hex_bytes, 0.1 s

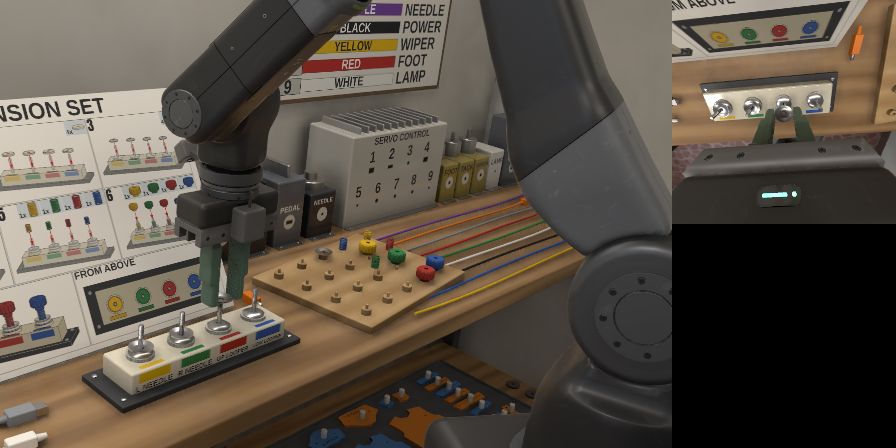R -85 408 850, 0 100 0, 68 0 73, 26. Base. Camera 492, 4 34 94, 99 -11 0

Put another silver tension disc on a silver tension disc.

7FA803828800800800DF4800800800
